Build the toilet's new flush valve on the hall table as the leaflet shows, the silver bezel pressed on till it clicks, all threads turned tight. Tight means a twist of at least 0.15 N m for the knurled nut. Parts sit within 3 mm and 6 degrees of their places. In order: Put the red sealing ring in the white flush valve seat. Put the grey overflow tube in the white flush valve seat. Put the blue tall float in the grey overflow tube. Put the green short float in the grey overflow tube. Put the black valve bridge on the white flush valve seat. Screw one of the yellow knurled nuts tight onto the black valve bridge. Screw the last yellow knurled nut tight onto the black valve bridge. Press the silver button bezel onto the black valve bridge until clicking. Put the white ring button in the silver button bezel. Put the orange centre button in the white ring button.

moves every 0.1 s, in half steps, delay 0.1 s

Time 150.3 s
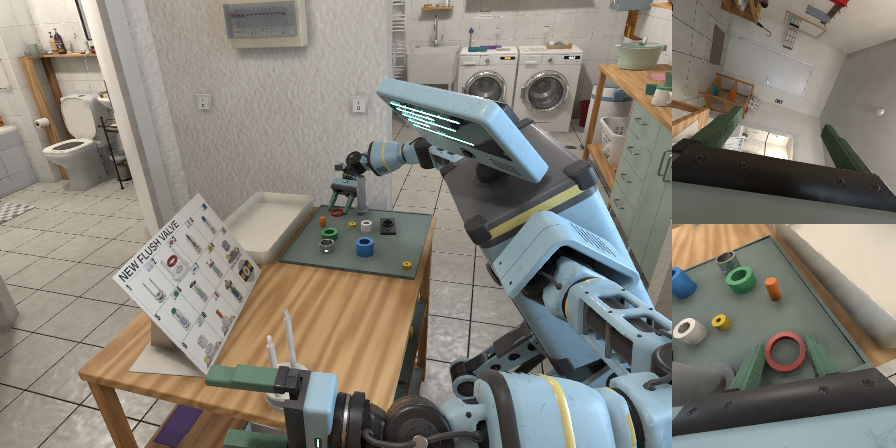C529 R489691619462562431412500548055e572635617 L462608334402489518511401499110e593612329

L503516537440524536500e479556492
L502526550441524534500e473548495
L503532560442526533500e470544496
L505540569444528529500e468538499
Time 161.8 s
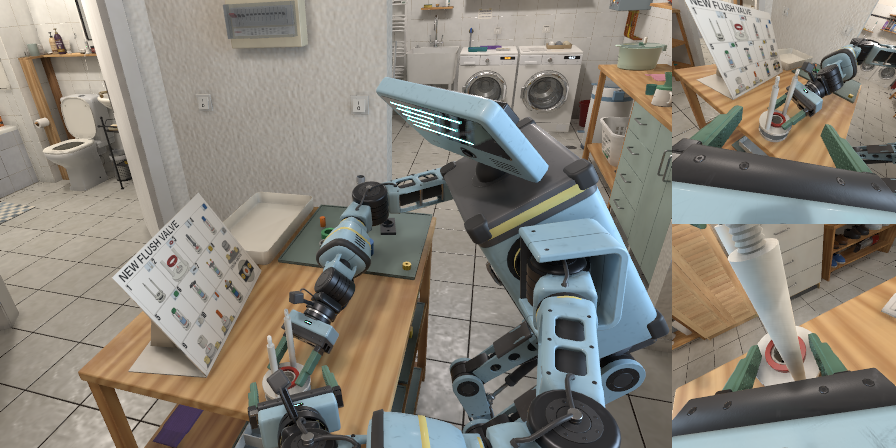C529 R463680412450550429418500558066e515636522 L472649382475529592597500526110e563630333

R500438500
R500418500e498432503
R500402500
R500392500
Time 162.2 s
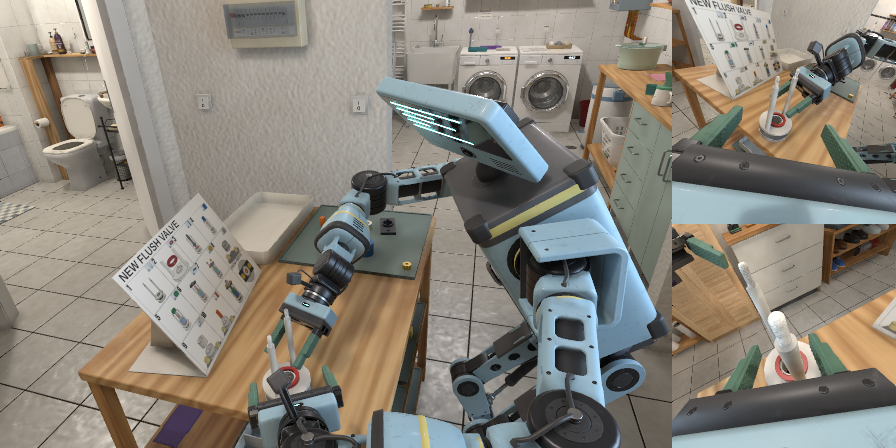C529 R463665412450549429418500558066e514623523 L472649382475529592597500526110e563630333

R501392503
R503398518e507430519
R508412540
R516446569
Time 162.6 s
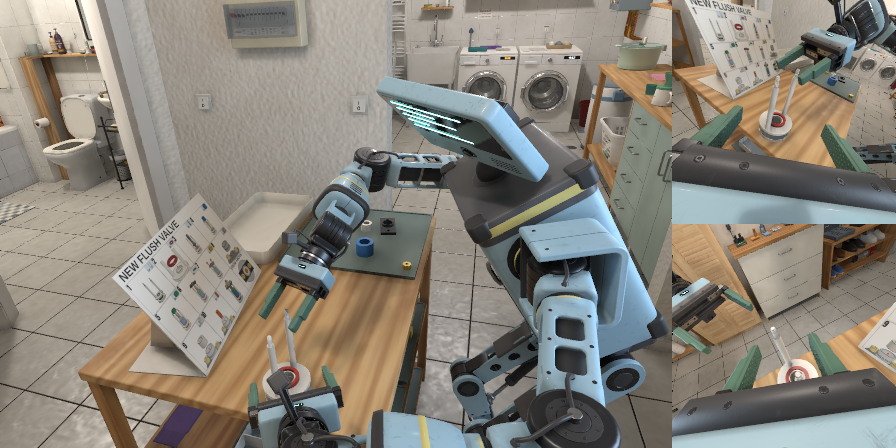C529 R463642415450550429418500558066e516608528 L472649382475529592597500526110e563630333

R522484594
R524504606e506492609
R524512609e513496612
R524516609e519506610
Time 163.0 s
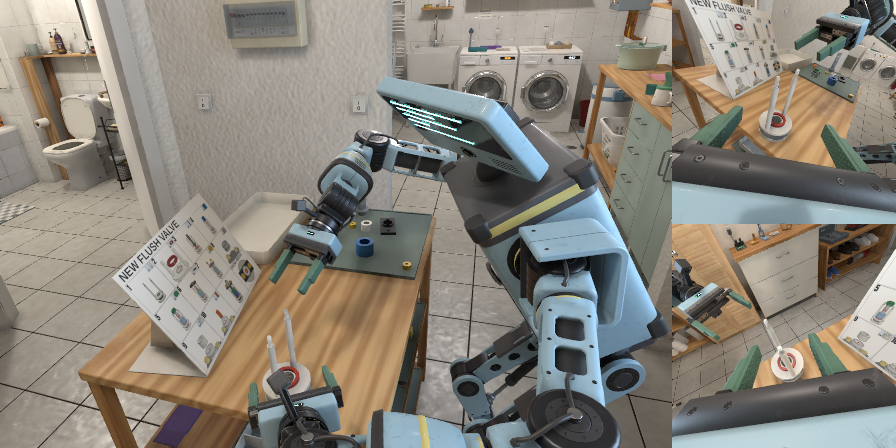C529 R468638435450549429419500558066e517606551 L472649383475529592597500526110e563630333

R524518609e525510605
R524518609e534510605
R524518609e541510601
R523518608e550508599
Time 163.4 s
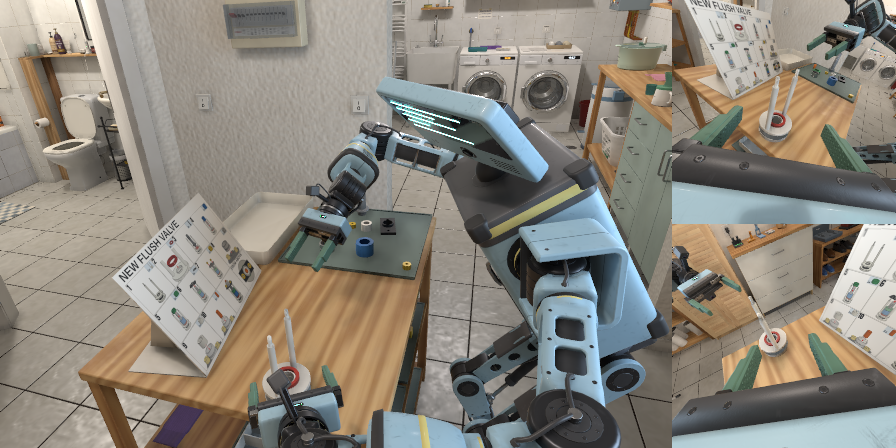C529 R473641459450549429419500558066e524608574 L472649382475529592597500526110e563630333

R524518609502500501500e557508594
R524518609e565508592
R524516606e574506590
R523516608e581504583
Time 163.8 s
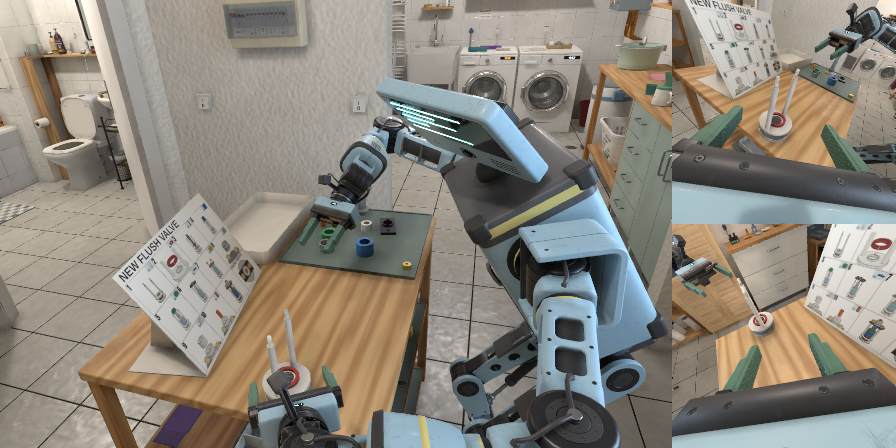C529 R479645482449549429419500558066e538610594 L472649382475529592597500526110e563630333

R523516608
R524516609
R523516608
R521514602
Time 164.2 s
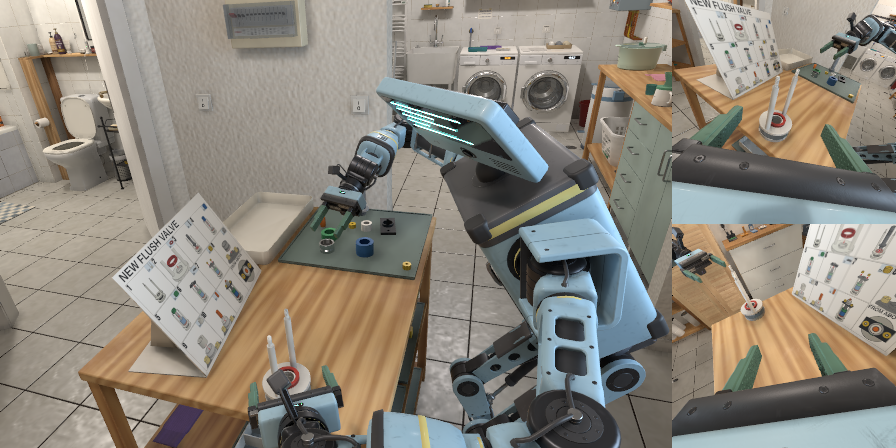C529 R484648506450549429419500558066e558614610 L472649382475529592597500526110e563630333

R521514595
R519512580
R512508564
R507508549
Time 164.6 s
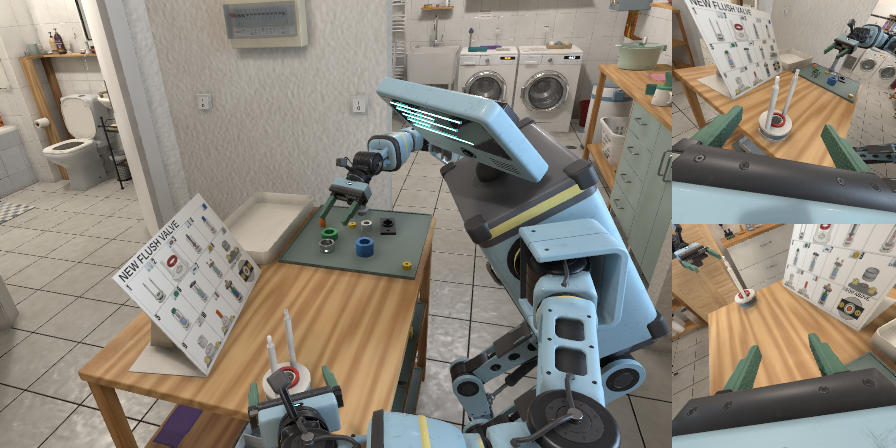C529 R489650525450550429418500558066e574621617 L472649383475529592597500526110e563630333

R507506537
R505504522
hold
hold
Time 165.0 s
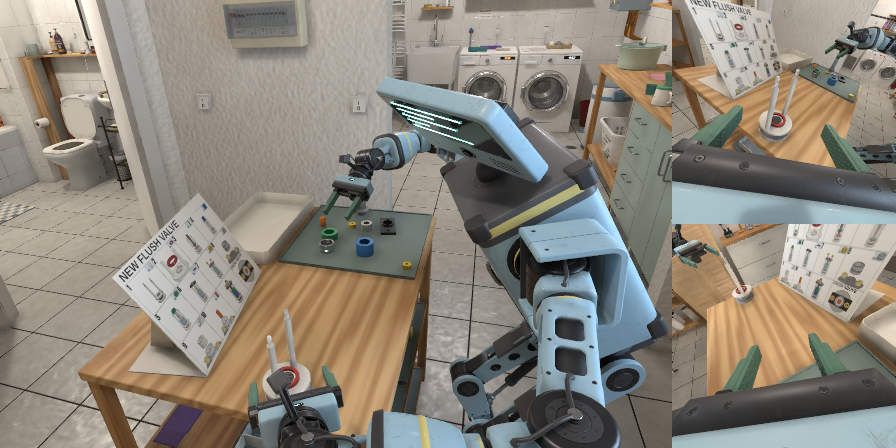C529 R490651532450550429418500558066e578623619 L472649383475529592597500526110e563630333

hold
L502500501
hold
L501500503 B500501500
L501500503 B501502500
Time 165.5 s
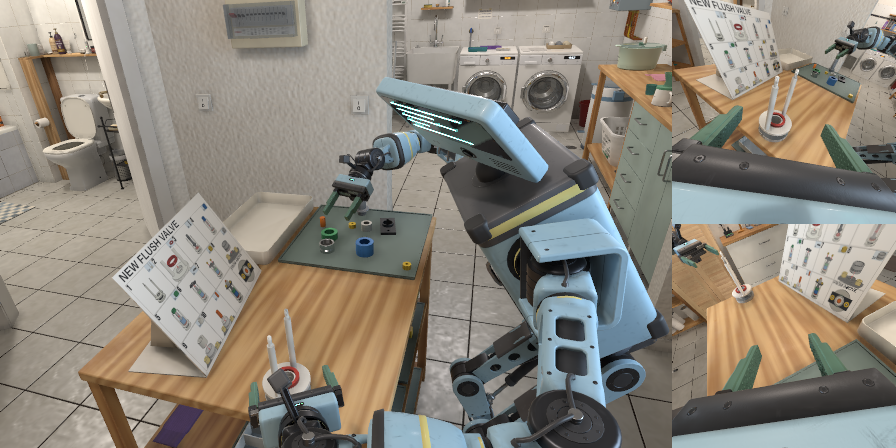C529 R490651532450550429418500558066e578623619 L472649383475529592597500526110e563630333

L502500504 B501503500
L501502506 B501504500
L502500508 B501504500
L503500511 B501505500
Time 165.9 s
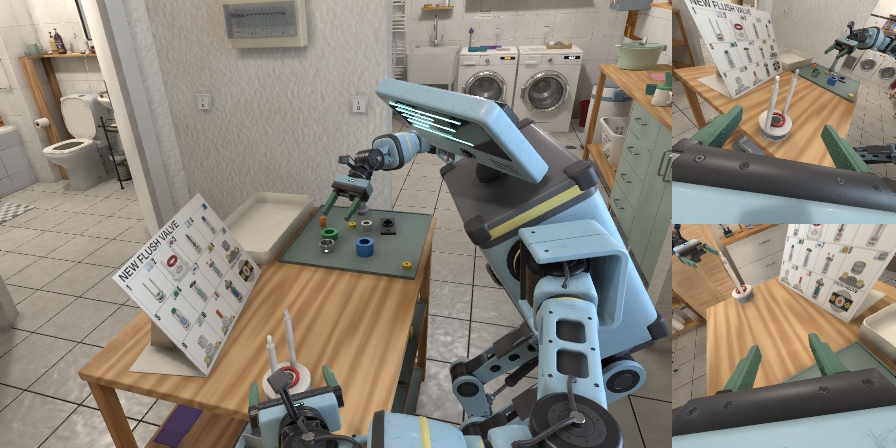C529 R490651531450550429418500558066e577623617 L472649382475529592597500526110e563630331

L503500514 B502506500
L504500512 B502507500
L504502512 B502508500
L507500516 B502508500
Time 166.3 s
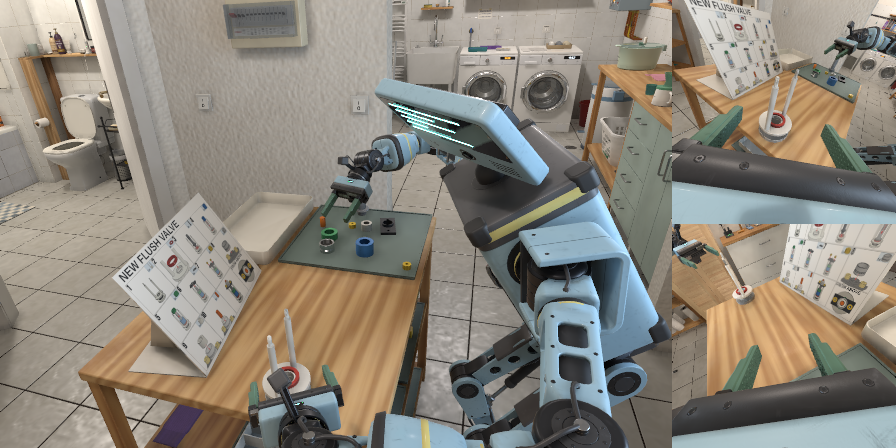C529 R489651528450550429418500558066e577623614 L472649382475529592597500526110e563630328

L507500519 B503509500
L505500519 B503510500
L505502519 B503510499
L506500520 B503511499
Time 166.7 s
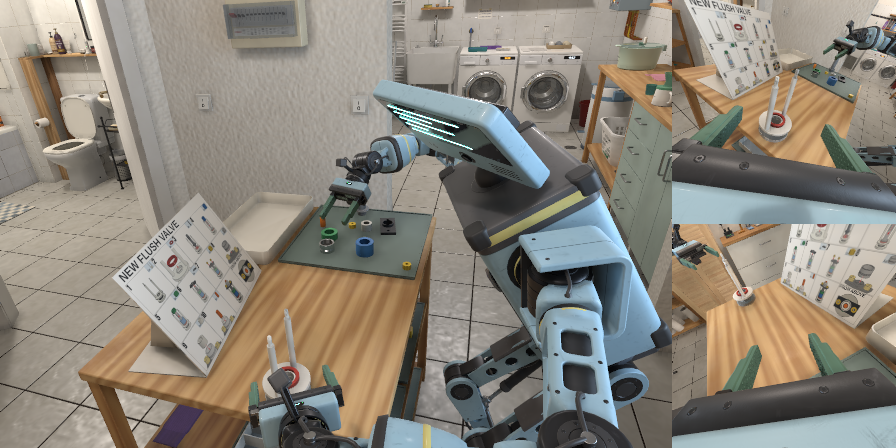C529 R487651524450550429418500558066e575623610 L472649383475529592597500526110e563630324

L509500524 B503512500
L509500524 B503512500
L509500524 B504512500
L508500526 B504513500
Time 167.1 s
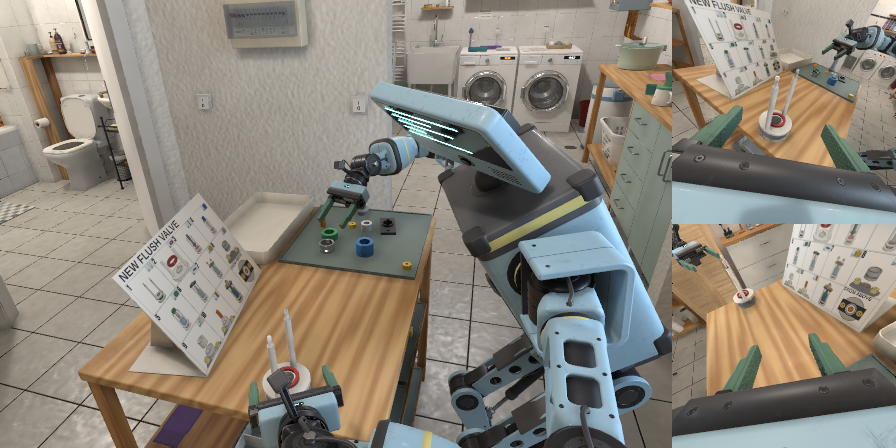C529 R486651519450550429418500558066e574623605 L472649383475529592597500526110e562630318

L508500526 B504514500
L509500527 B504515500
L511500528 B504515500
L510500530 B504515499
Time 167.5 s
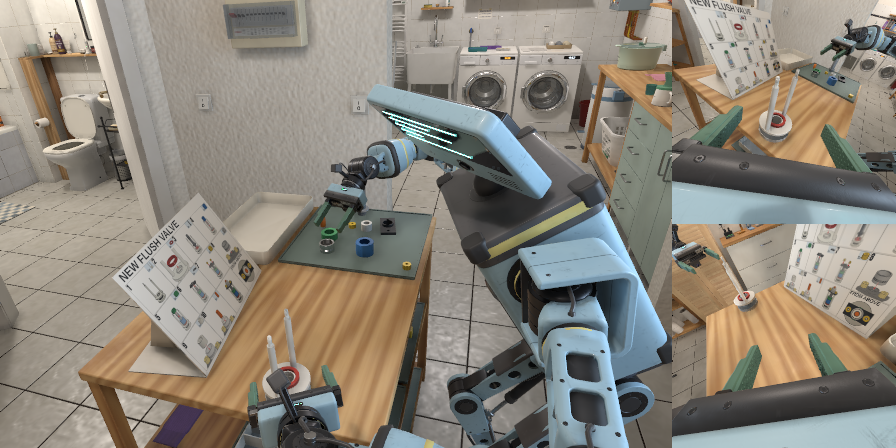C529 R484651513450550429418500558066e572623599 L472649383475529593597500526110e561630312

L509500531 B505515499
L509500531 B505516500
L509500531 B505516500
L510500530 B504516500
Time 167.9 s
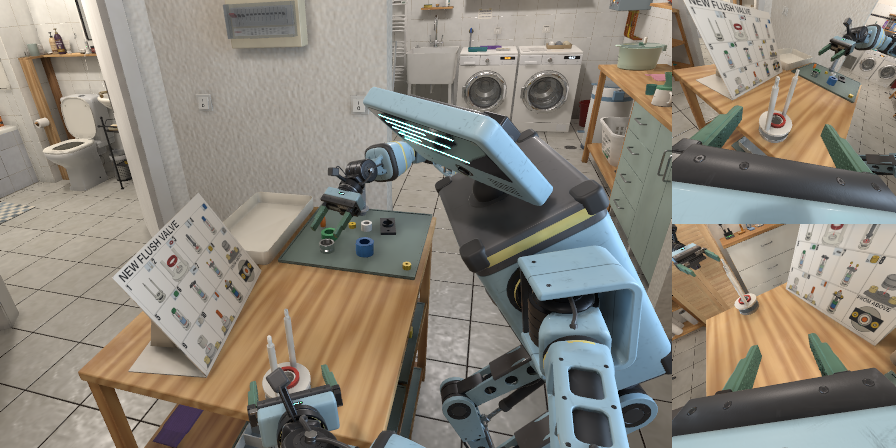C529 R482651506450550429418500558066e570623592 L472649383475529593597500526110e558630305

L511500532 B504516500
L512500533498500499500 B505517500
L511500532 B505517499
R498500499 L509500531 B505517499
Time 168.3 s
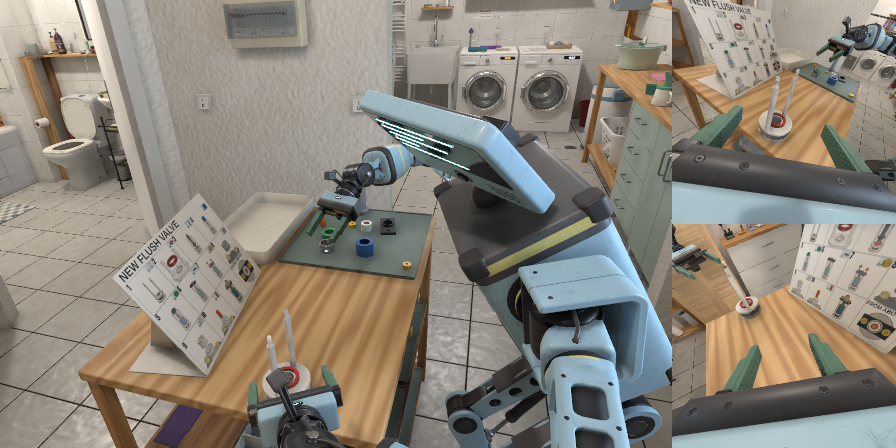C529 R480651499450550429418500558066e568623585 L472649383475529592597500526110e555630298

L511500532 B505516500
L511500532 B505516500
L511502532e494494501 B504517500
L511502532 B504517500
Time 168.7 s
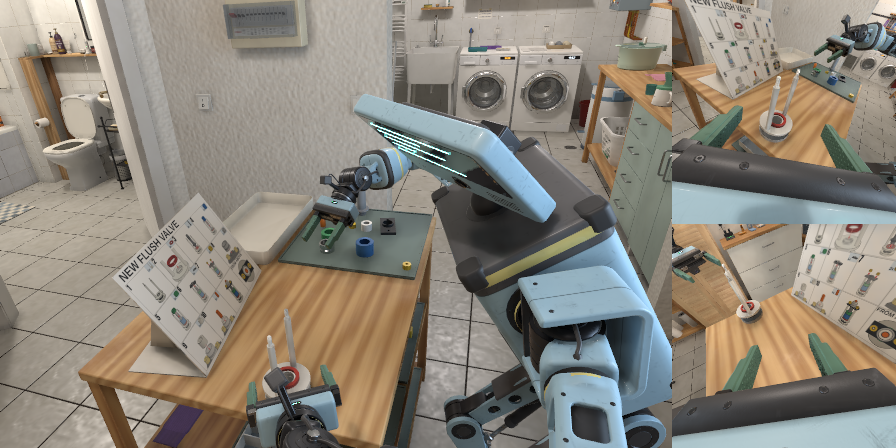C529 R477651492450550429419500558066e565623578 L472649383476529592597500525110e552630291

L512498531 B505516500
L510500530 B505516499
L509500531 B504516499
L510500530 B504516500
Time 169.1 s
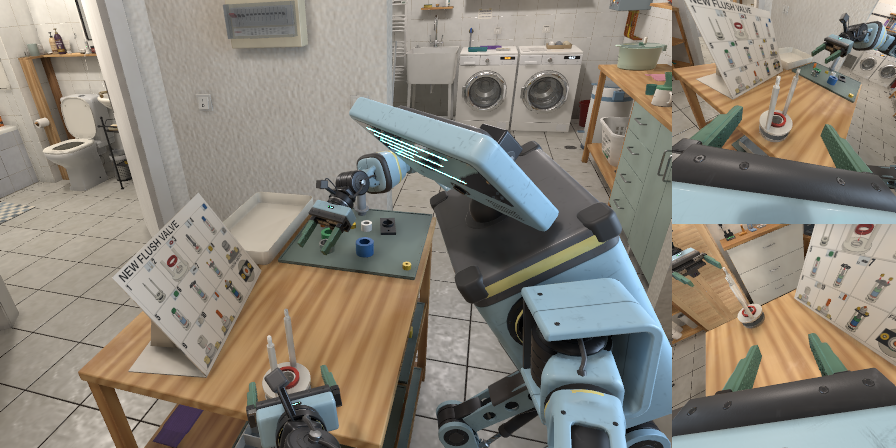C529 R475651485450550429419500558066e563623571 L472649383476529592597500525110e547630285

L511500528500498500500 B504515500
L508500529 B505515500
L507500530 B505514500
L508500529 B504514500
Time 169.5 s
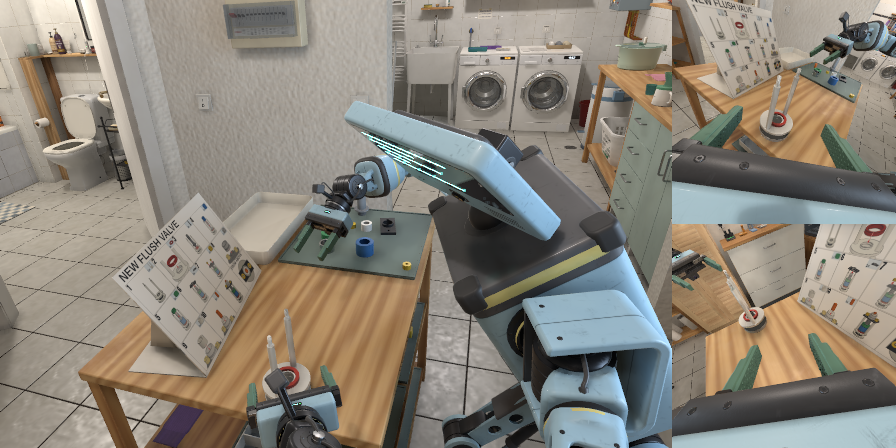C529 R473651479450550429419500558066e561623564 L472649383475529592597500526110e543630279

L509500527 B503514500
L510500525 B503513500
L509502524 B504512499
L506500525 B504512499
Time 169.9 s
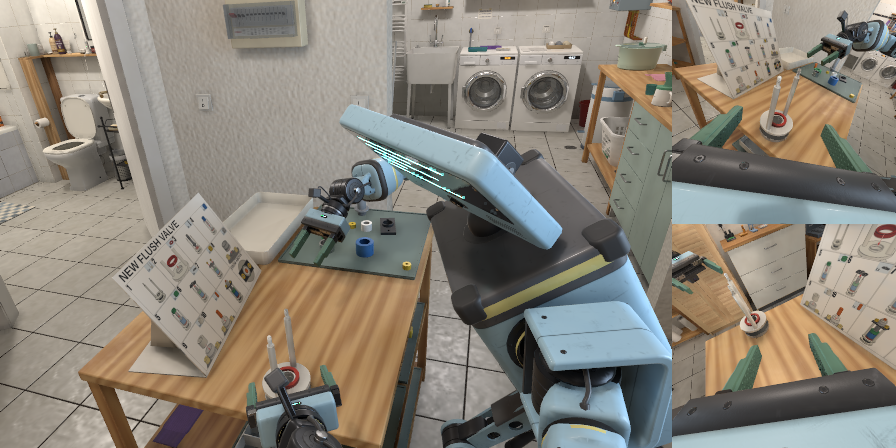C529 R471651473450550429419500558066e559623559 L472649383475529592597500526110e538630275

L505500522 B503512500
L507500519e487486506 B503511500
Re502496501 L507500519e487488506 B503510500
L505498519 B503509500
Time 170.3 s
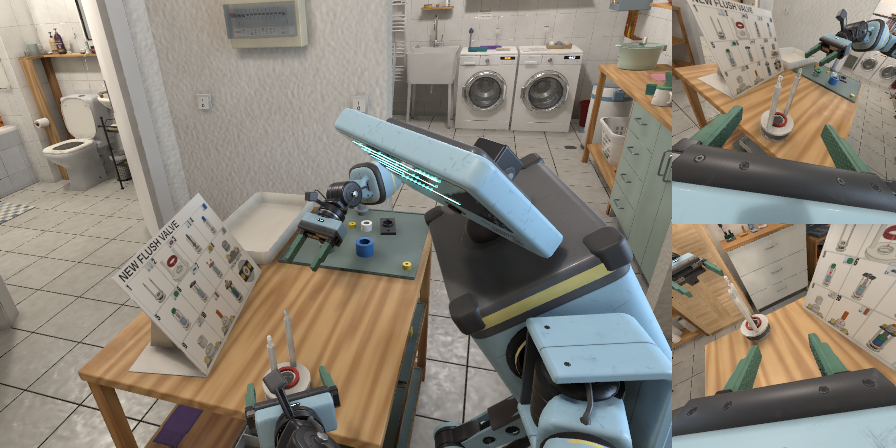C529 R470651468450550429419500558066e558623554 L472649382475529593597500526110e534628271

L506500518 B502508500
L505502515 B502508500
L506500513 B502507500
L504500512 B502506500
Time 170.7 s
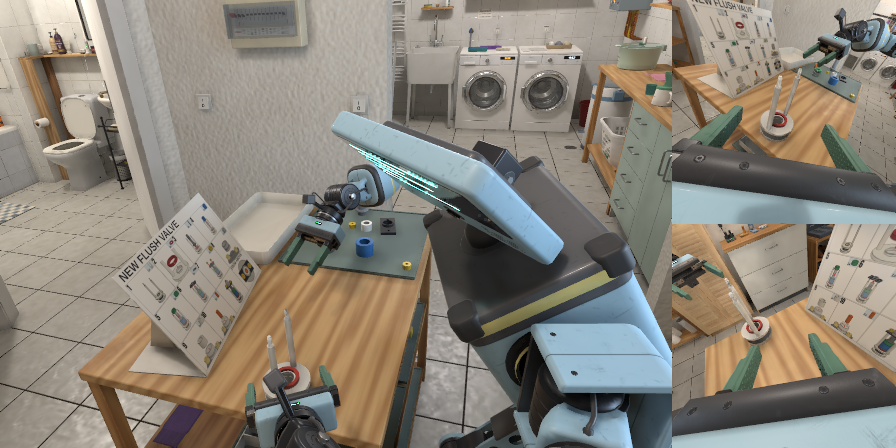C529 R468651465450550429419500558066e557622550 L472649383475529593597500526110e531628269

L503500511 B502506500
L504500509 B501505500
L503500507 B501504500
L503500507 B501503500
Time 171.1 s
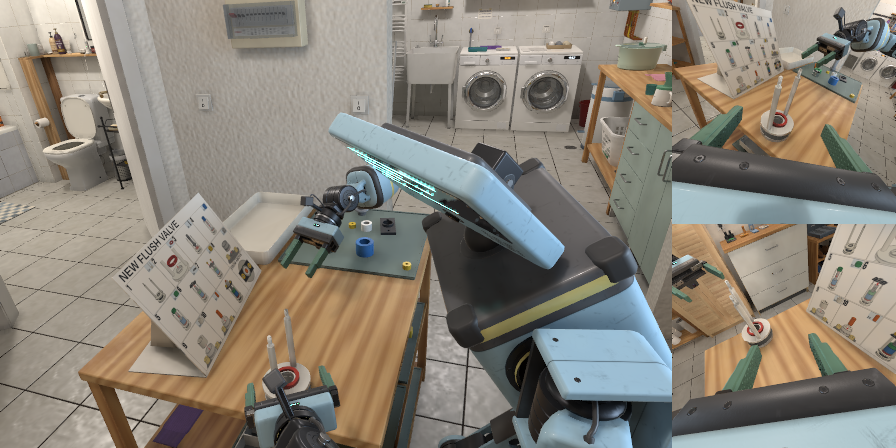C529 R467651462450550429419500558066e556622548 L472649382476529593597500526110e529627267

L501500506 B501502500
hold
L499500502
hold
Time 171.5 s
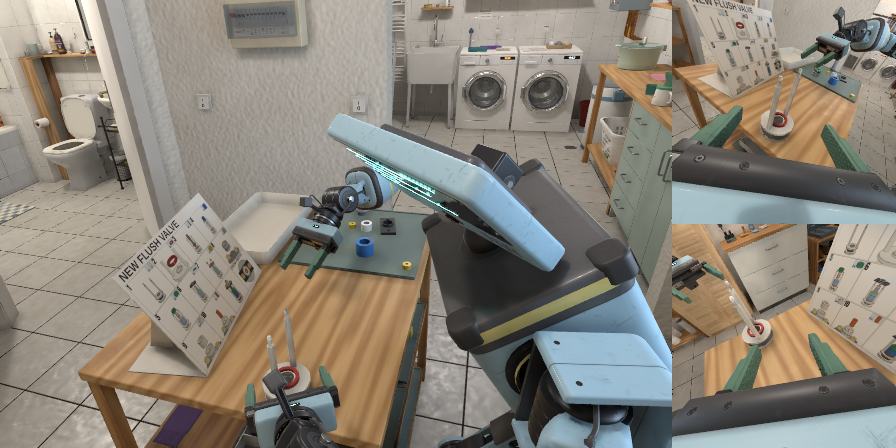C529 R467651462450550429419500558066e556622548 L472649382475529593597500526110e528627267

hold
L500500500
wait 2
R504500517503504499489
R508498536504510498500
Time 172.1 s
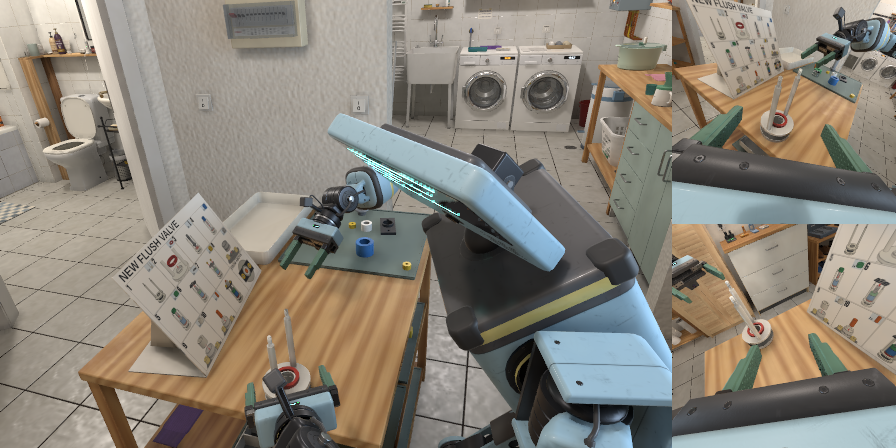C529 R467651463449551430419500559060e557623548 L472649383475529593597500526110e528627267

R512496552505516496500
R514498565506520494500
R517498583509524494500
R522496598510528492500
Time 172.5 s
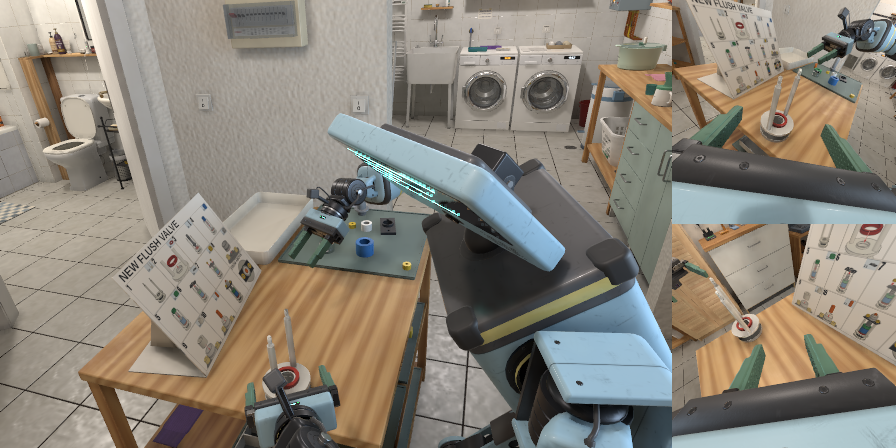C529 R471651477442556441429500570055e569626550 L472649383476529593597500526110e528627267

R527496606509532489500
R526496610509532489500
R525496612507532488500e558528493
R528496611507534488500e549524493
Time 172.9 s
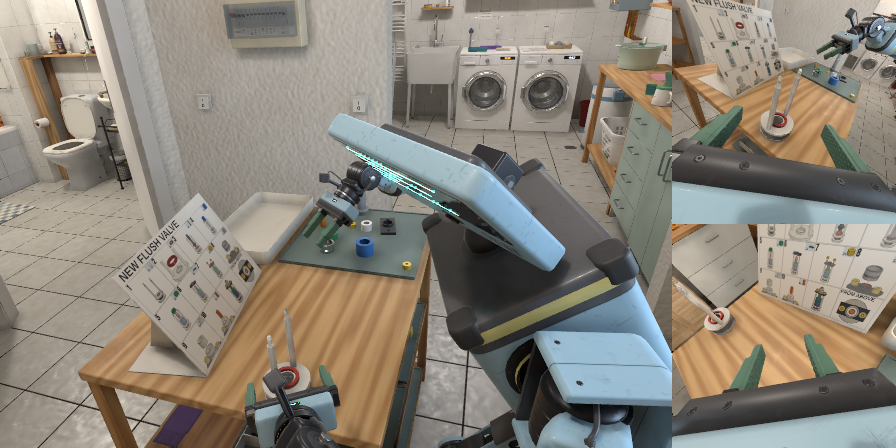C529 R476650501434564460448500585055e583632549 L472649383475529593597500526110e528627267

R528494611508534486500e537520493
R528496611507532485500
R528494611504532486500
R528496611504534486500
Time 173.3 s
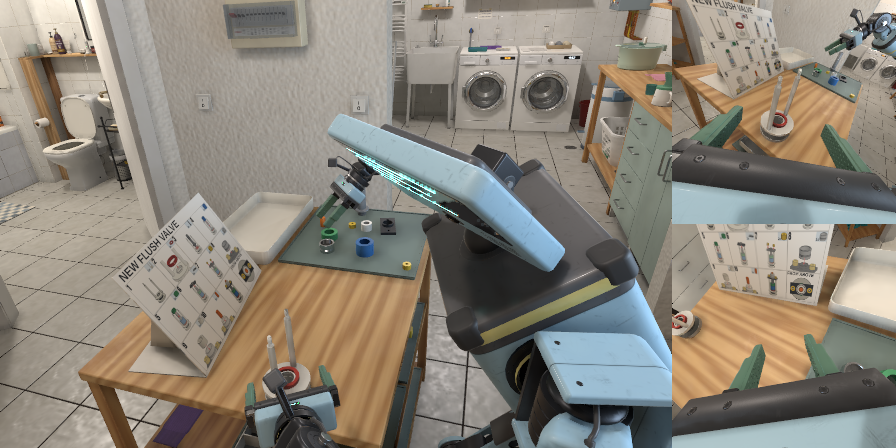C529 R483649525434572479470500596055e591635548 L472649383475529593597500526110e528627267

R528496611504534486500e517506496
R531496610504532486500e511506497
R531494610502532485500e503500499
R531494610501534484500e499494502
